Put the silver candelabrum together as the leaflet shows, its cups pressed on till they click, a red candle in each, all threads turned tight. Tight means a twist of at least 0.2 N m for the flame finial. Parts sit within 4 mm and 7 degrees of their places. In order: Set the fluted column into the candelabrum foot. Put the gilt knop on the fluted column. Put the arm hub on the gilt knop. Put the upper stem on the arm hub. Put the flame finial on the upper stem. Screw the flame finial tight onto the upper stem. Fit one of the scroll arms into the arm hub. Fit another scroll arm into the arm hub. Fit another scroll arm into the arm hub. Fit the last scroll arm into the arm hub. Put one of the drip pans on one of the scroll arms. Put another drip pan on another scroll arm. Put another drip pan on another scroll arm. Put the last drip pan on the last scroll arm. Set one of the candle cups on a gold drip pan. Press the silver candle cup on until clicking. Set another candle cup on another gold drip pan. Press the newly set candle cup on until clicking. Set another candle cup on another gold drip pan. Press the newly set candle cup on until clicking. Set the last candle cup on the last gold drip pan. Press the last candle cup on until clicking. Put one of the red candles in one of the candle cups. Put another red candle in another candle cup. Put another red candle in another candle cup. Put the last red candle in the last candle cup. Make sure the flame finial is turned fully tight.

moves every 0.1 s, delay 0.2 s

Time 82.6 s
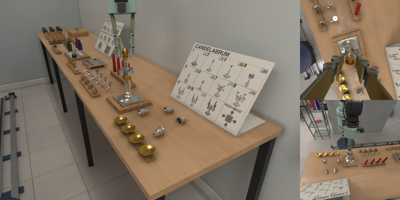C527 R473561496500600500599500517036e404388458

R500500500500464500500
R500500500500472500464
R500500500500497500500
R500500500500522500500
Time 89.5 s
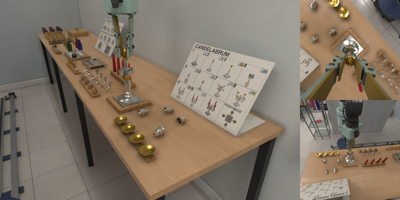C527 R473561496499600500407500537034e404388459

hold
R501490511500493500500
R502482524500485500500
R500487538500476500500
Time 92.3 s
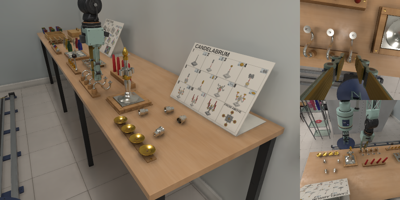C527 R430598522496600497549500413034e398405492

R499516500
R499507500
R500503500
hold
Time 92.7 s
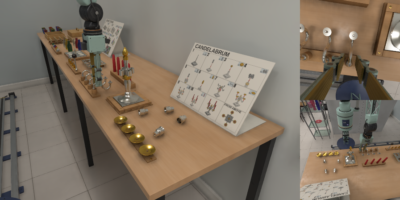C527 R430606522496600497550499413034e402411495

R500500500501500500466
hold
hold
hold
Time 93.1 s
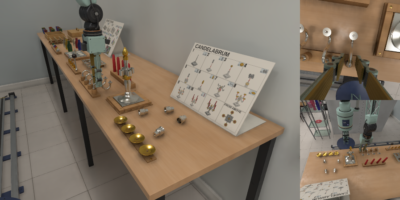C527 R430607522496600498550500413033e402412495

hold
hold
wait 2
R500487500
R501474500
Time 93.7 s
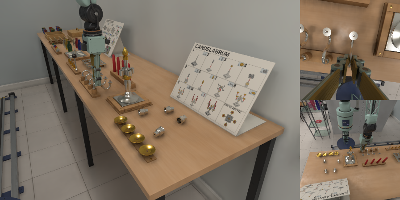C527 R430607522496600498550500413009e402412495

R502466500
R506465502
R519461507
R533457510
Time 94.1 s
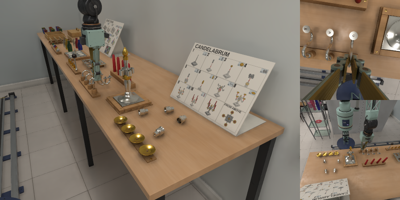C527 R430597522497600499550500413009e398404491

R546460510500500500500
R552465507
R557468501501500498500
R559471493501500497500
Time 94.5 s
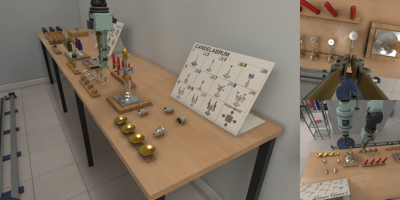C527 R443579525496600498550500413009e397397484

R557475483
R555478474501500497500
R548484464501499496500
R537490458
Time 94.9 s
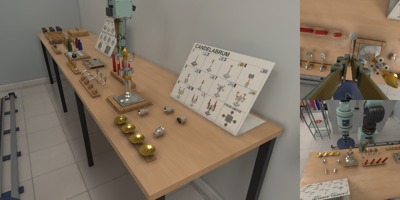C527 R468566522497600499550501413009e404397475

R520500463
R505507473
R499507487
R498503496499500499500
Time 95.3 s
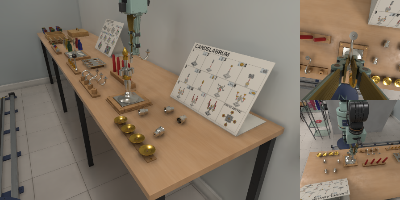C527 R483562507499600501551501414009e410395463

hold
hold
R500503500
R500507500500501500500
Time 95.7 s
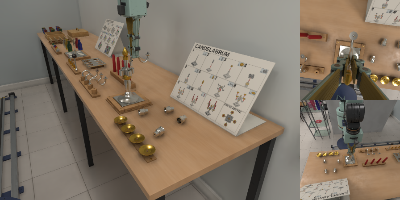C527 R483564502500600500551500414009e410395462

R500508500
R500506500
R500507500
R500511500
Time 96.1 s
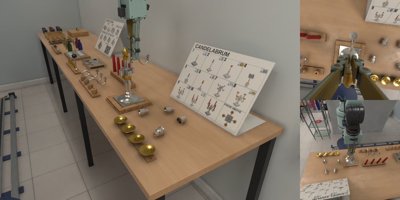C527 R483566502500600500550500413009e411396463

R500512500
R500509500
R500505500
hold
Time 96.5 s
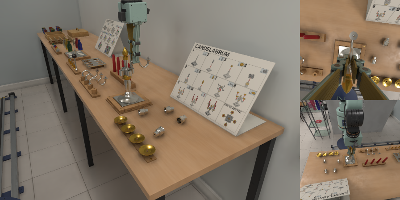C527 R483571502500600500550500413009e413399464

hold
R500500500501500500524
hold
R500500500500500500500
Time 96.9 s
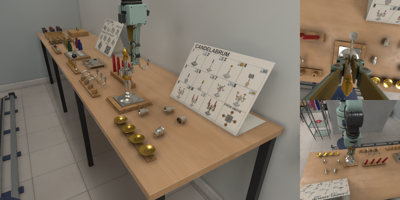C527 R483572502500600500550500413009e413399464

hold
hold
hold
hold
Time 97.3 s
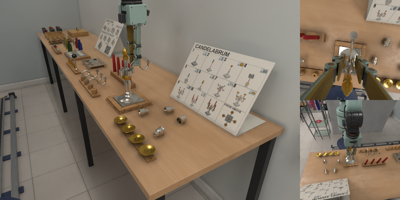C527 R483572502500600501550500413033e413399464

hold
R499485501
R497469505
R491458515
R485460527499500501500
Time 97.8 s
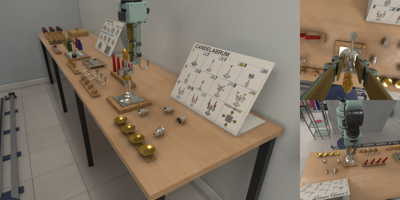C527 R483568502500600501550500413033e412398463

R474476538
R465495543499501502500
R460513542
R457521538
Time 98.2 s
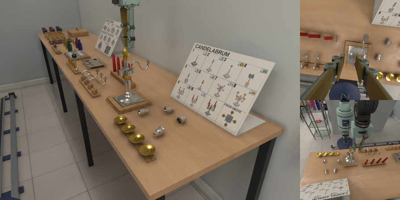C527 R474554515500600500550500413033e402390466

R455527532500500501500
R455532526500500502500
R455535520
R454535516501501502500
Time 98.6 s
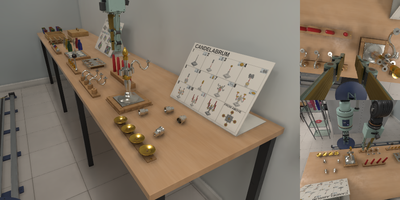C527 R455564531499600498549499413033e395392479

R453537512
R455539509500500502500
R458538504
R463538501
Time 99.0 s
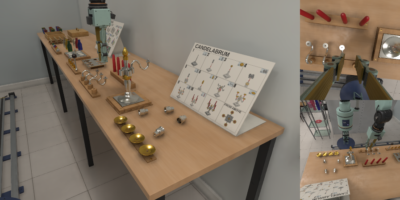C527 R435580538498600498548499412033e391397491

R474532499
R485524499
R494512499
hold
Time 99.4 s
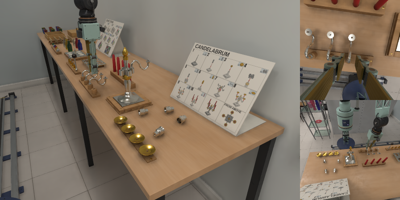C527 R421595539497600497548499413033e389405501

hold
hold
R500512499
R500523498500499501500
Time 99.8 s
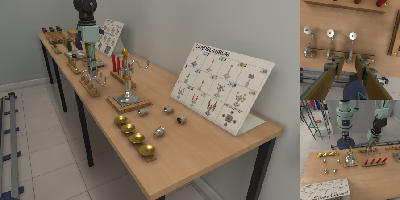C527 R421597539497600498548500413033e390406502

R500524499
R500515499500499500500
R499507499
hold
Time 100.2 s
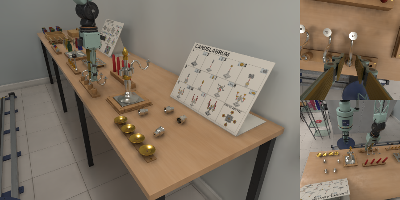C527 R420605538495600497549500413033e393412505

hold
R500500500500500500466
hold
hold
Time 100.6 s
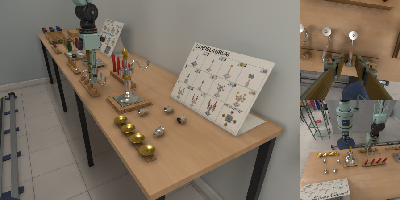C527 R420606538496600498550500413033e393413505

hold
hold
hold
hold
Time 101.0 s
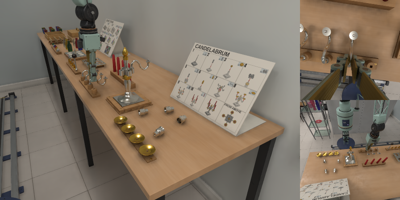C527 R420607538496600497550500413009e393414505

hold
R500488501
R501475500
R502466499500498500500
R505466497500494500500
R516462491500484500500
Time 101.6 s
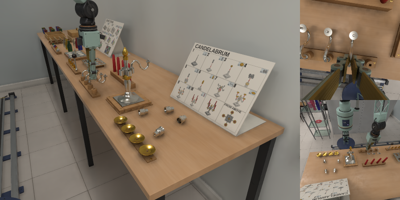C527 R420601538496600497550500413009e392410503

R527458485500474500500
R532463481500469500500
R532470481500467499500
R532475482500466499500
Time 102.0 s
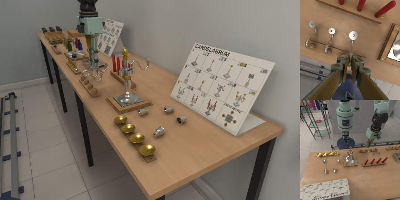C527 R427584534497600498569501428009e389398493

R530477482499466499500
R530480483500467499500
R529481482500468499500
R531482481500469499500
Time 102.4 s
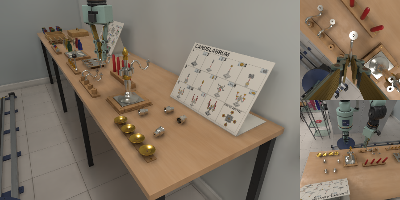C527 R441572526498600498596501472009e392391482

R532484480501469499500
R535487476501471499500
R536491473500474499500
R529499476500482499500
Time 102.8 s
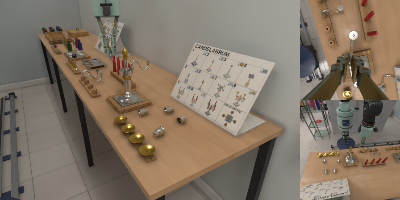C527 R454565517499600499598501521009e395388473

R519506482500489499500
R509506490
R502502497499499498500
hold
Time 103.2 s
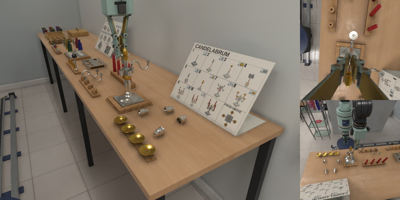C527 R466563507499600500588501547009e402390465

hold
R500503501
R500506501
R500507501
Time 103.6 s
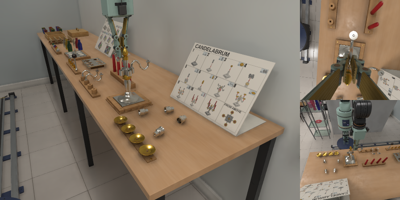C527 R467564506501600499587500550009e402390466

R500506500
R500508499501499500500
R500512499
R500512500
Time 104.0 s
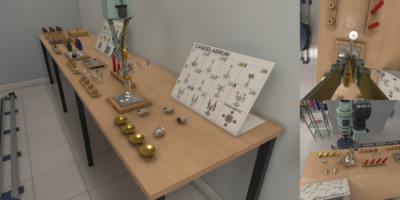C527 R467567506501600499587500550009e403391467

R500509501
hold
hold
hold
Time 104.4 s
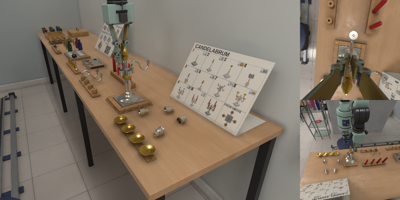C527 R467572506500600500586500550009e405394468

R500500500500500500524
hold
hold
hold
hold
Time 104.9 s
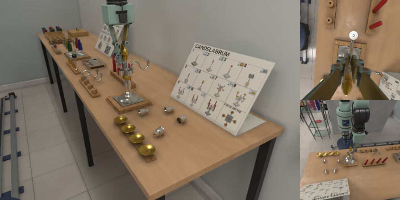C527 R467572506501600500586500550009e405394468

hold
hold
hold
R497485502500496500500
R492471507500491500500
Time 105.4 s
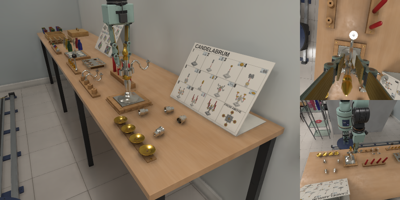C527 R467572506501600500586500550033e405394468

R477469519500485500500
R464481531500478501500
R456498538500471502500
R455510539500467502500
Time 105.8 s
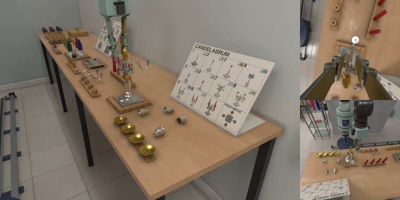C527 R463562510501600500579499561033e398388467

R456520539500465502500
R456524537501464502500
R458527535501463503500
R460530534501464503500
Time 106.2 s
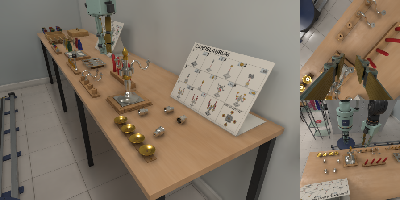C527 R444565527500600499541501591033e389388479

R460533535501466503500
R460535534501468502500
R464538530501472502500
R468538526502478502500
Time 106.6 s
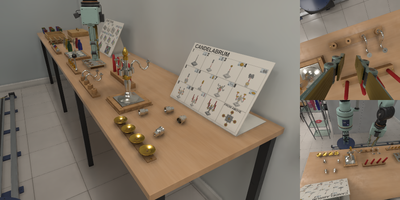C527 R428576541498600498493502600033e384396495

R478534518502486502500
R488526509502492501500
R496514503
hold
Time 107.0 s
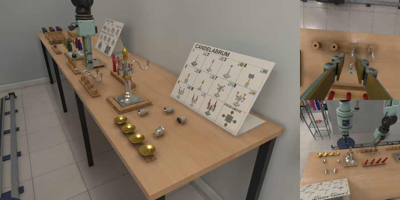C527 R412594554497600496454502589033e381407509

hold
R500500500
R500503500
R500512499500499500500
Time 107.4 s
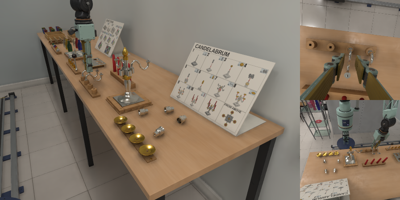C527 R411597555496600498452500588033e381409511

R500521498
R499522499500499500500
R499516499
R499508500
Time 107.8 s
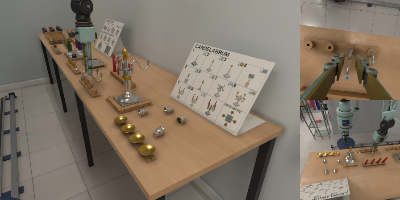C527 R411602555496600498451500587033e383413513

R500503500500500500500
hold
R500499499500500500466
hold
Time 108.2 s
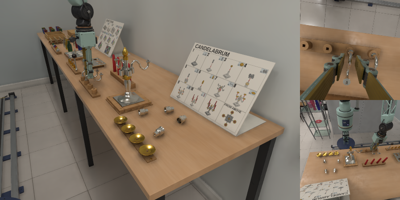C527 R411607555496600497451500587033e384416515

R500500500
hold
hold
hold
